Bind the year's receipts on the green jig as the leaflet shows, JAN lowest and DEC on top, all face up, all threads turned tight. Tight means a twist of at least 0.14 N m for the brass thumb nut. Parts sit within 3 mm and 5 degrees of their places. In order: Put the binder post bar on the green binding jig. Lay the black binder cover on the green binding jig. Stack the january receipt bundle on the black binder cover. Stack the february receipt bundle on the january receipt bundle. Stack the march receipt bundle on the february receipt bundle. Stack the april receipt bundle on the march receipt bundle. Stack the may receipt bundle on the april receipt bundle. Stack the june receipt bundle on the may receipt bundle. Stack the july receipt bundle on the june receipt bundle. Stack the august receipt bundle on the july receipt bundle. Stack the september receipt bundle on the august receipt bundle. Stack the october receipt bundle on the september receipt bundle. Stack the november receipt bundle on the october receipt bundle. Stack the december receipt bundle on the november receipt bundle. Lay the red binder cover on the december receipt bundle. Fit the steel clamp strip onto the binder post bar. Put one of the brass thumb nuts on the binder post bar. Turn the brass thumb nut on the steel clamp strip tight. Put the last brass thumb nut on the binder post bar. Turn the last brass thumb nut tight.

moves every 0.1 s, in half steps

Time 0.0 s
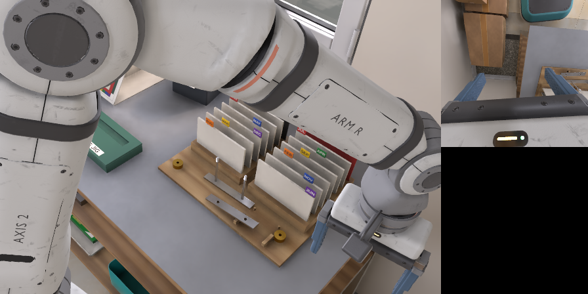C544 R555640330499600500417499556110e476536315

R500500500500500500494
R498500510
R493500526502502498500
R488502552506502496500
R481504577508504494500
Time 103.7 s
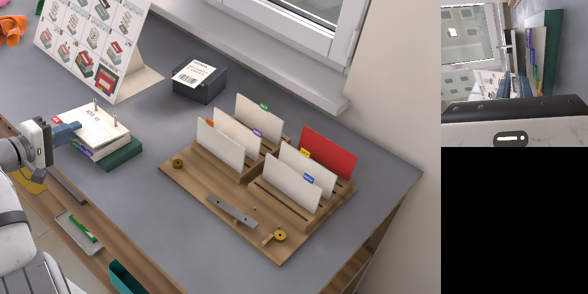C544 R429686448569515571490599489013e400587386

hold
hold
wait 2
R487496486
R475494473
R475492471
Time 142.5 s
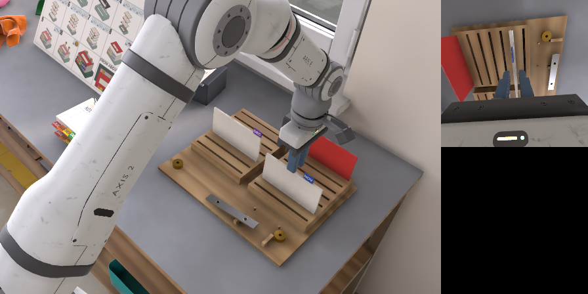C544 R551676412500600500431500428016e498561360

R498536500
R500526500
R500512500
hold
hold
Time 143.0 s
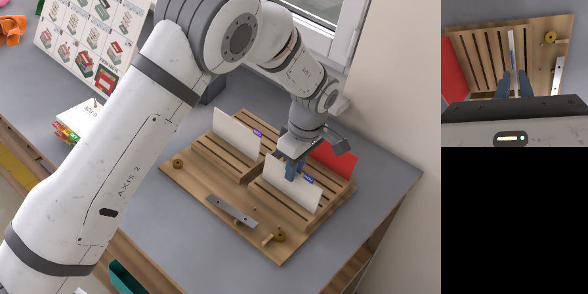C544 R551682412500600500431500428016e500564362

R500500500500500500484
hold
hold
hold
hold
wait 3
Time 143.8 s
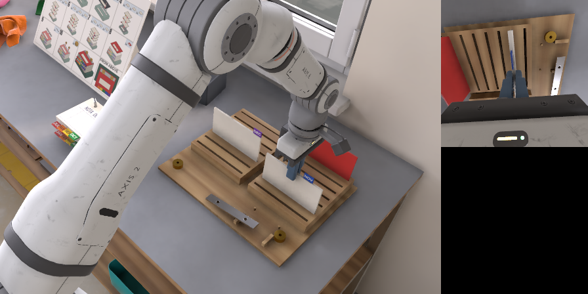C544 R551682412500600500431500428004e500564362

R500476500
R498454500
R498446498
R496456500500500498500
R480468509502500492500
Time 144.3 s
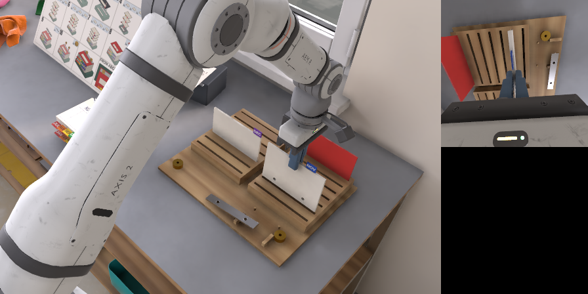C544 R551674412500600500431500428004e497559359

R457478518505502484500
R431484527507504474500
R413486533509506468500
R403486538513504468500
R399486538515502469500
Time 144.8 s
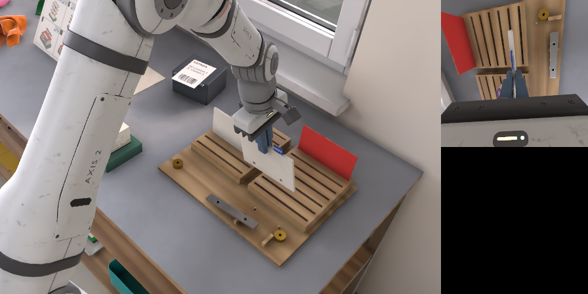C544 R532669419524597506431522431004e480550358

R399484538515500471500
R399482540517498473500
R399480538519496475500
R397482536521496477500
R397484538523496475500
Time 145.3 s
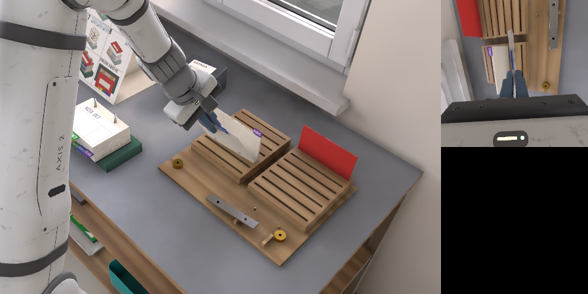C544 R505664429548585522442549436004e461544357

R397490538525496475500
R397494536527496475500
R399500532529494475500
R399506530531494475500
R401510528531494477500
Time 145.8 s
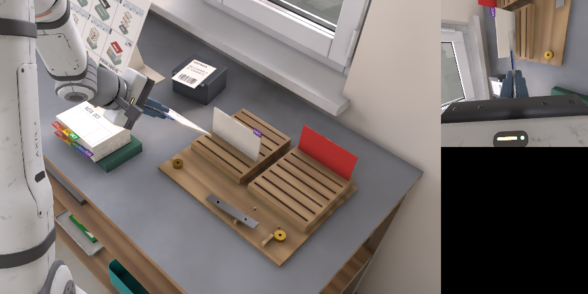C544 R478663439564563544460576449004e444547363

R403516524531494477500
R405518522533494479500
R407518519533492479500
R409518515531492479500
R410518513531492479500
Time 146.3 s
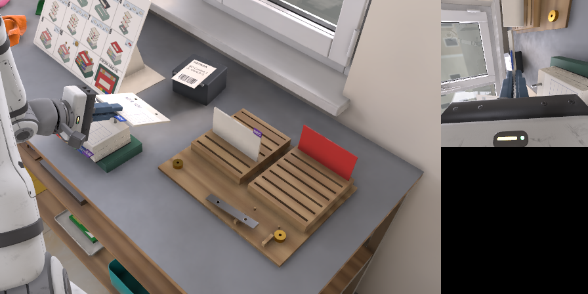C544 R452667444570533563480594473004e422561376

R411516515531494479500
R414516513529494479500
R422518511527494481500
R442520508521496485500
R462522505514496489500
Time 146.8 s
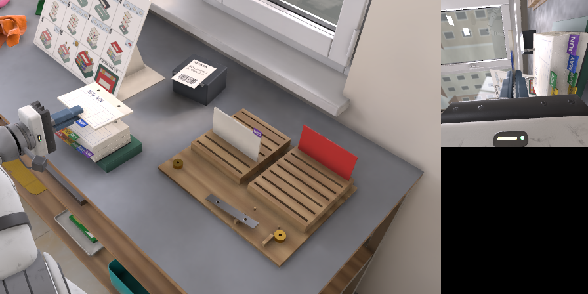C544 R431672447570503571498600497004e403581383

R482520503506498494500
R494518502
hold
R502502500
hold
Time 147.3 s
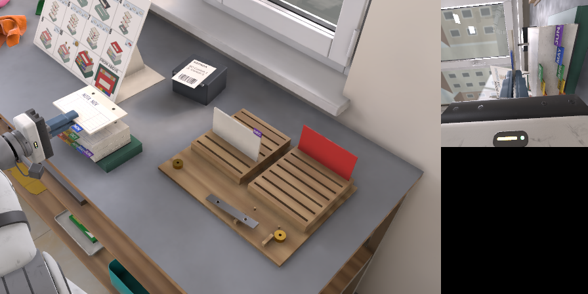C544 R428676448570499572501600500004e400586385

hold
R500508500502500500500
R500514500
R500518500
R500516500498500502500
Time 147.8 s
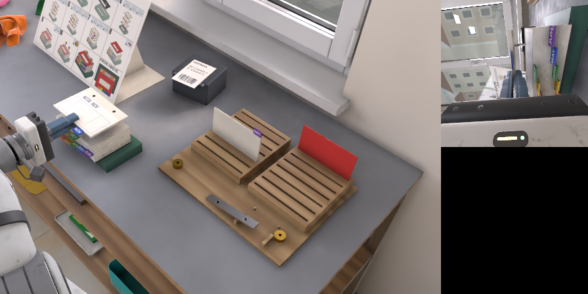C544 R428678448570499572501600501004e399589386

R500512500496500504500
R500508500492500508500
R502506498492500508500
R502502498494500506500
R500502500
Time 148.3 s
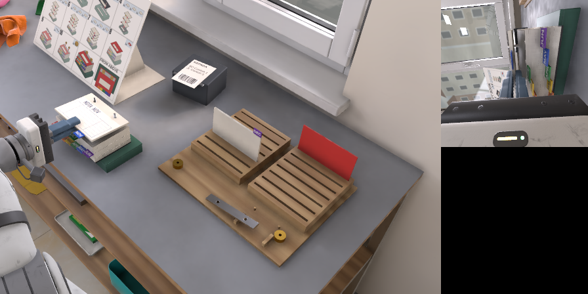C544 R429681447569506572495600495004e400587385

hold
hold
hold
R500500500496500502500
R500500500494500506500
R502498500492500506500
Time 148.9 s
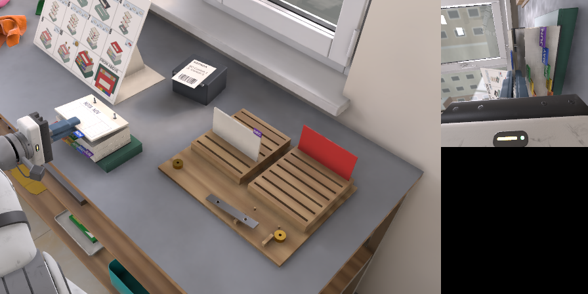C544 R429681448569510571493599493004e400585384

R502500500492500506510
R500500500496500504509
R500498500
hold
R500498500
hold
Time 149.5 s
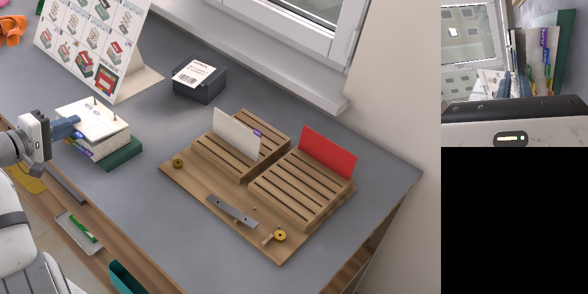C544 R429681448569515571490599489013e402583384

hold
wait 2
R487496486
R475494475
R475492473
R487492480498502502500
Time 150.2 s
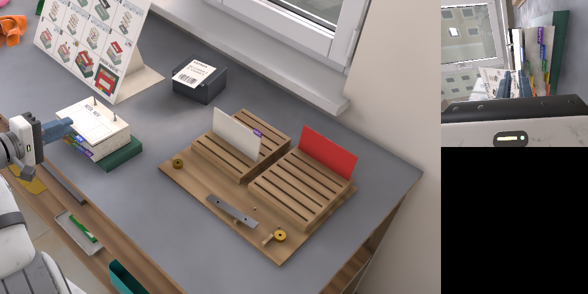C544 R425680444569514571490599490013e398582381

R510490492490502506500
R530484501484502511503
R554478510479504515500
R569474515473506517500
R577472517469506519500
